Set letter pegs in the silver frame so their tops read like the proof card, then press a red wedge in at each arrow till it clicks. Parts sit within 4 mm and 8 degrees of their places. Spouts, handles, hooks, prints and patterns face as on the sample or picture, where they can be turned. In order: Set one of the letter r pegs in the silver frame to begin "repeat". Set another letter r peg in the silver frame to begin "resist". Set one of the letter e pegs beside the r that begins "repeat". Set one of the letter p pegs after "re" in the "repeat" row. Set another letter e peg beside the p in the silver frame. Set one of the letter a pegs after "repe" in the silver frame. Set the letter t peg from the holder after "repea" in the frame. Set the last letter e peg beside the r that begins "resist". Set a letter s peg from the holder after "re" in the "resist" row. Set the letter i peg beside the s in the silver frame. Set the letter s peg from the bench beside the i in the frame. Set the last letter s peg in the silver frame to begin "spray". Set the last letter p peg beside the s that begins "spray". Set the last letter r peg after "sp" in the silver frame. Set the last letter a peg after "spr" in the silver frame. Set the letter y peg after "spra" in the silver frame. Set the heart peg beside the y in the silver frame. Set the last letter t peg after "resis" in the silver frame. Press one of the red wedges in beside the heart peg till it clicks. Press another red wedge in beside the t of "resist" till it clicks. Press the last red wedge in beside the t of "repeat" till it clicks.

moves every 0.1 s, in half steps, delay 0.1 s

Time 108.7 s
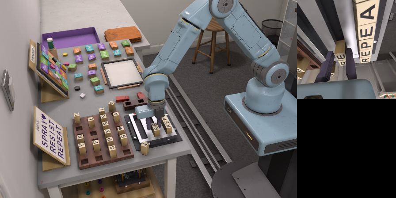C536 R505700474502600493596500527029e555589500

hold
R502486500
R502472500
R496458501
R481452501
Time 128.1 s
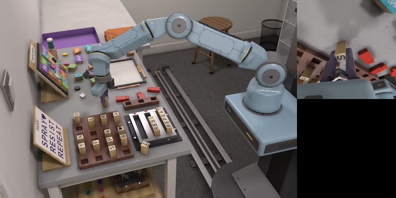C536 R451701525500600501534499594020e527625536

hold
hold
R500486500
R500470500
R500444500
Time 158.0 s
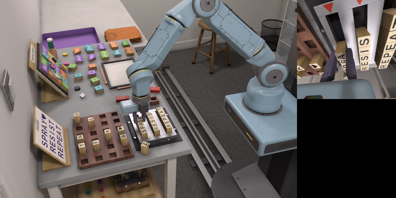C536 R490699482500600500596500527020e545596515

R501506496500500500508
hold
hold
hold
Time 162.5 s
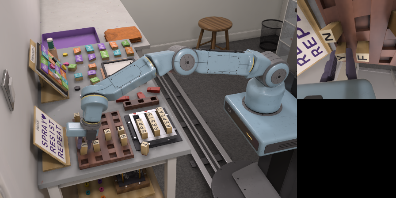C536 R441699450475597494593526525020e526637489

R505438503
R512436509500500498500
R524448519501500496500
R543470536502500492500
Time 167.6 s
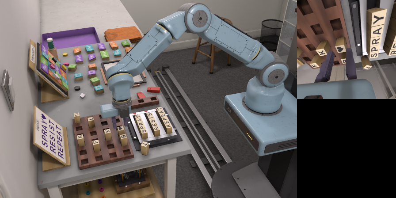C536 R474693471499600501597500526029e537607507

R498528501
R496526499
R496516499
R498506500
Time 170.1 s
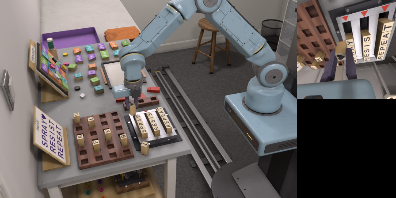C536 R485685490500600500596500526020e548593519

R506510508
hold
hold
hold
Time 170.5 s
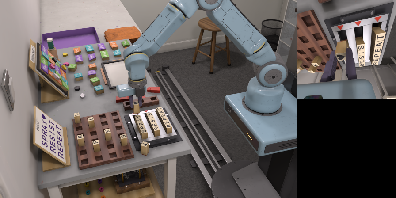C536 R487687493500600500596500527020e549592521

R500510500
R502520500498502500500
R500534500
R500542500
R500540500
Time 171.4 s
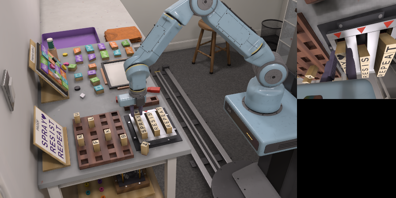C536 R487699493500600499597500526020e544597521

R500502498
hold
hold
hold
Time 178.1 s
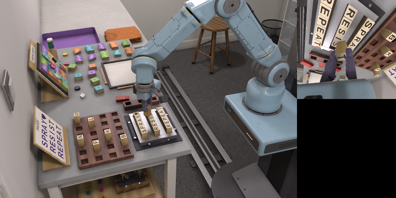C536 R494685482500600500440500420020e560587495

R499502535500554498500
R499502535500554498500
R497504534500552500500
R497508534500550500500
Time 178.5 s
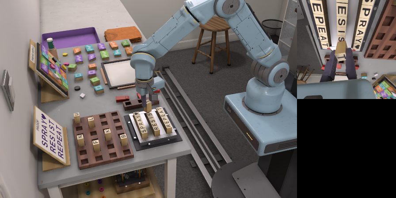C536 R494685490500600500413500451020e560587495

R499512527500538500500
R500514515500522500500
R500508506500510500500
hold
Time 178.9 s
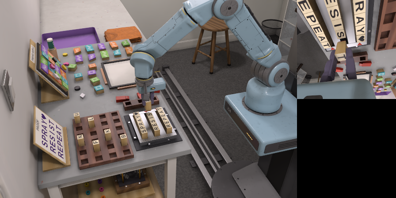C536 R494687495500600500404500474020e559588494

R500500500
R500500500
R500502500
R500508500
R500520500501500502500
R500532500
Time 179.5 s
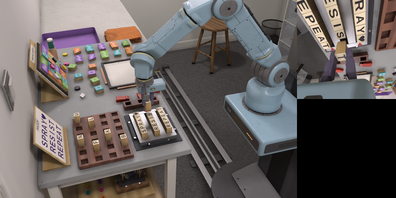C536 R494688495500600500404500474020e559588494

R500540500
R500542500
R500536500
R501524496
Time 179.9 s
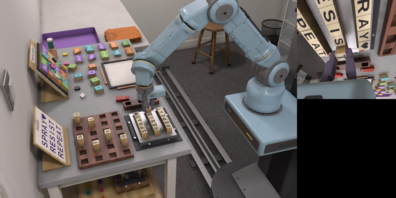C536 R494696495499600501404499474020e555591493

R502512492500500500510
R502504492500500500508
R500502498
hold
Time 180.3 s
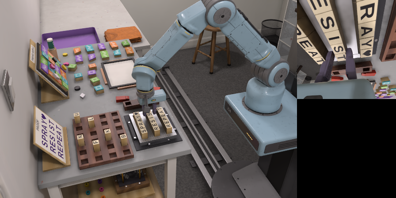C536 R494700494499600501404499474029e554593492

hold
hold
R498490500
R496476499
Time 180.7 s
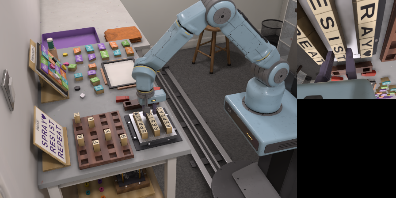C536 R494700494499600501404499474029e554593492

R498456500
R497442505502500500500
R497448520506500501500
R493468535510498502509
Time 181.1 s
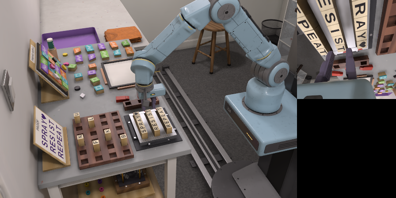C536 R493691494499600501403499474029e558589493

R487486561516496504500
R483498582521494505500
R482506596523494506500
R483508599525494506500
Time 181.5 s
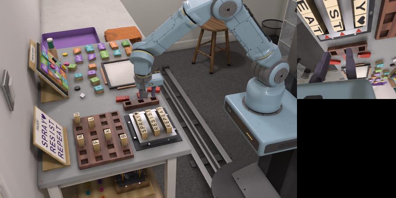C536 R491687507496599512404500471038e558588494

R483514593525494506500
R484522580521494507500
R490536557515496506500
R495546534510498502500
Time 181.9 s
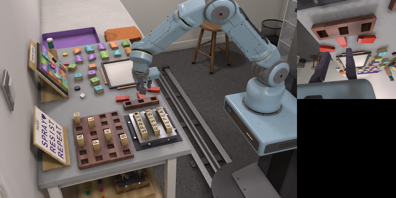C536 R487690526490595529406500467038e554591495

R497542512
R499530504
hold
R500504500
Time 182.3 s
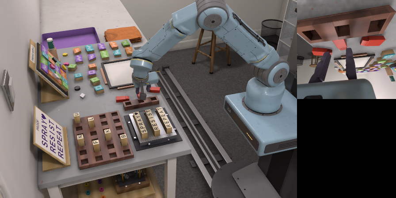C536 R486699531489594533406501466038e549596494

hold
hold
R498508500500500502500
R496518499
R498528500
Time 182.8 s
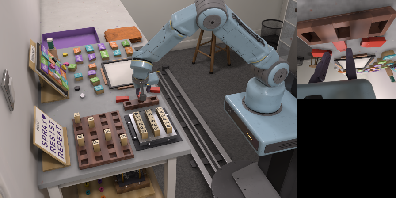C536 R486700531488594533406500466038e549597494

R500534500
R504528501
R504518501
R504508501
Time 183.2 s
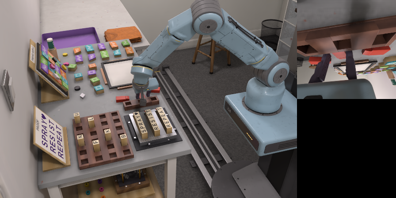C536 R486706531488594532406500466038e546600493

hold
R500500500
R500500500500500500463
hold
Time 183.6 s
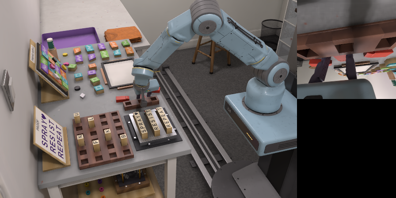C536 R487707531488594532406500466038e545600493

hold
hold
hold
hold
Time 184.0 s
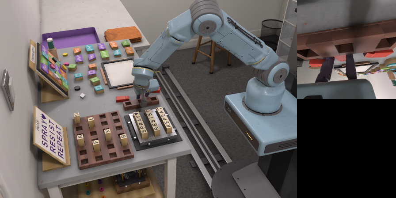C536 R487707531488594532406500466027e545601493

hold
hold
R500488500
R499472498498500500500
R498454491490500498500
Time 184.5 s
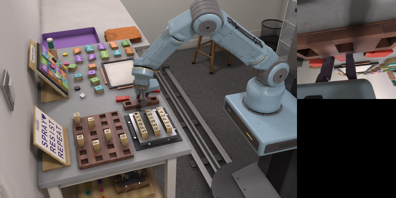C536 R487706531488594532406500466027e546600493

R498444485479500493500
R497450470466502487500
R495466464455502482500
R492476459449502481500
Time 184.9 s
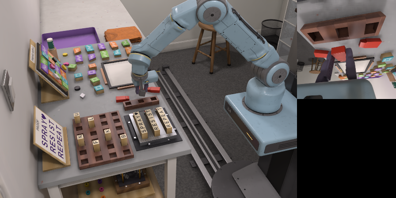C536 R486696528493598519406500466027e550593502

R492480459447502482500
R492484457447502482500
R492484459447502482500
R490480458445504482500
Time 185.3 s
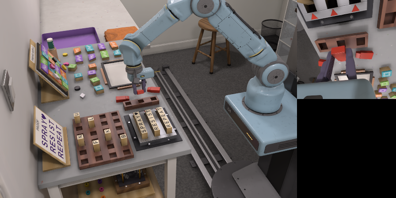C536 R485691519507598481405500468027e547594517

R490480458444504484500
R492480459444502484500
R491478461446502484500
R491476463446504484500
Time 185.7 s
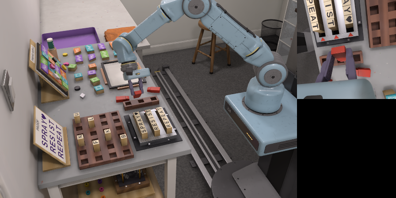C536 R483687510517581444405500470027e542601529

R491478461446504484500
R491484463448502485500
R490494465452502486500
R495518470465502491500
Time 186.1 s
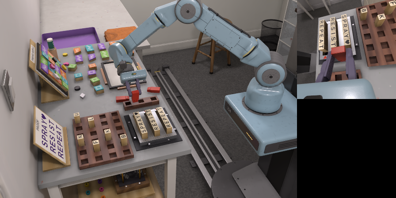C536 R481682501524552418404500472027e536610539

R500540475479502495500
R500542484
R502530492498500500500
R503516497
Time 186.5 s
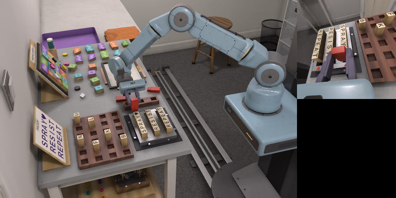C536 R480688496525534410404500473027e531620542

R500506500
hold
hold
R501508496
R502516492499500498500
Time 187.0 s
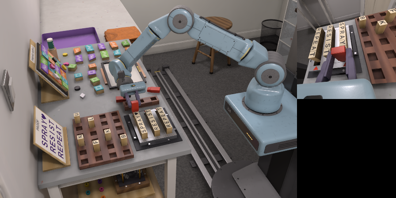C536 R480690495525535410404500473027e531621542

R501522494
R500522498
R500520498
R500520498
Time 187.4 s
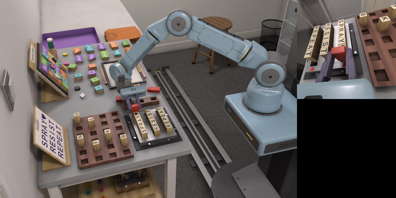C536 R481694494525534409404501473027e529624542

R500518500
R500518500
R500524498
R500528498
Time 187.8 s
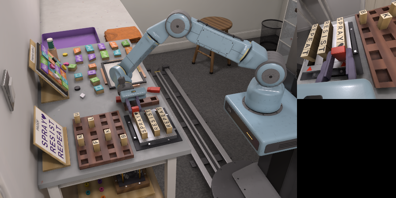C536 R481696494526532409404501473027e528626542

R500528498
hold
hold
R500520498
R500514498
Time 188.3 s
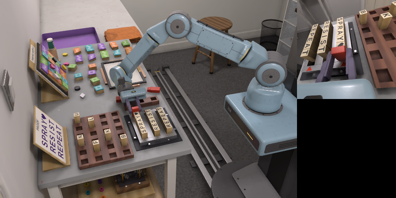C536 R481696494526532409404501474027e528627542

R500506500
R500500500
R500498500
hold
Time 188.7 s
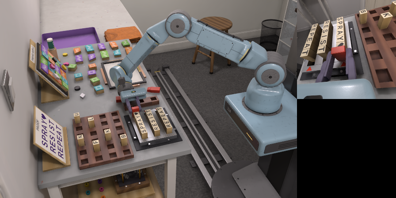C536 R481696494525533409404501474027e528626542

hold
R500500500
R500502500502500500510
R500502500502500500506
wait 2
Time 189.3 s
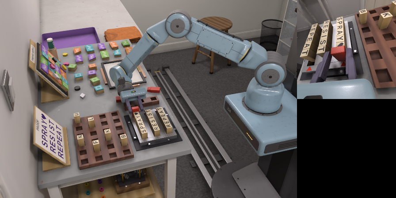C536 R481696494525533409404501474034e528625542

hold
hold
R498490500
R498474500
R498450501501502502500
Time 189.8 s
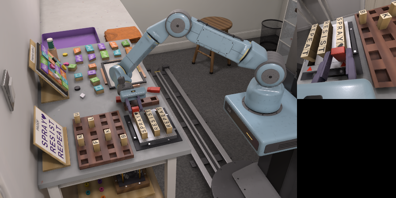C536 R480695494525534409404501474033e529625542

R497440503504506501500
R493450511514516503500e531442493
R487472519526526504504e535438484
R482490529534534505500
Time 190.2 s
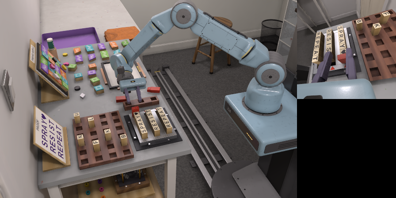C536 R479685496517541410402501482033e533615540

R480502530536538503500
R479508532537540499500
R481510534538540497500
R483508535539540493500
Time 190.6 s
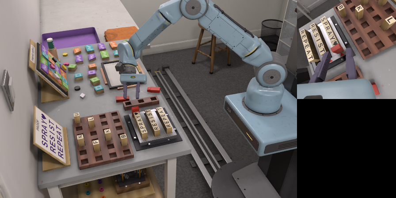C536 R475685503492564424401501511037e541603533

R483506535539540491500
R485506535538540489500
R485508535536540487500
R487506536535540482500
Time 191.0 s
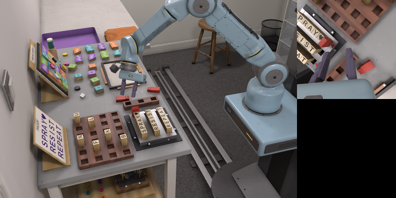C536 R471686510478584450408501540037e546596521

R487506536534540480500
R489506536533540477500
R491506535529540474500
R491504535528540472500
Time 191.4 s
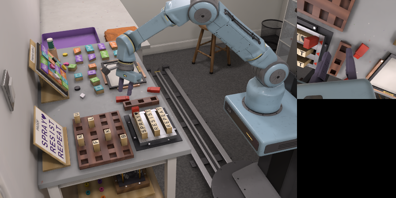C536 R469687519482596478425501566037e545597508

R491506535526540471500
R492506533524540469500
R494504532522540469500
R494502532519540466500
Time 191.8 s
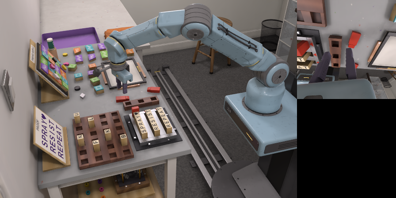C536 R467688526501600500448500586037e539607498

R495502530515540465500
R495508530513538464500
R495514528511536466500
R496530524508532469500e457580563
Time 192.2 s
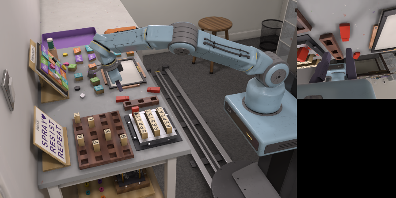C536 R466689532528596508476499597037e528623501

R497546518504526476500
R499544512500516485500
R499536504
R500518500
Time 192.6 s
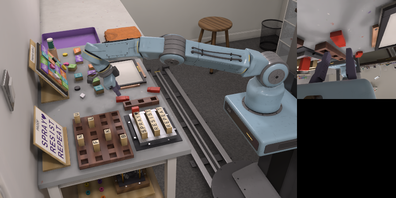C536 R465697536544590504492499600037e521639512

hold
hold
hold
R500508500
R500518500
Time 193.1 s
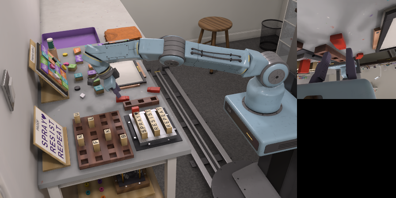C536 R465699536543590504492499600037e521640512

R500530498
R500532498
R501526496
R499518496
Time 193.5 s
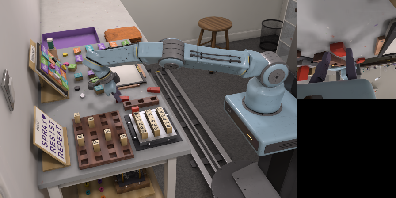C536 R465705536544590504492500600037e520643512

hold
R500504500
R502500500500500500463
R500500498
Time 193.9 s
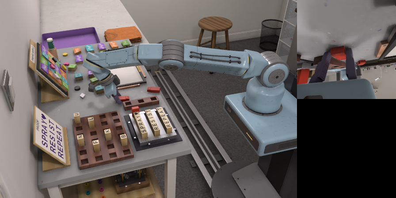C536 R465707535543590504492500600037e520644511

hold
hold
hold
hold
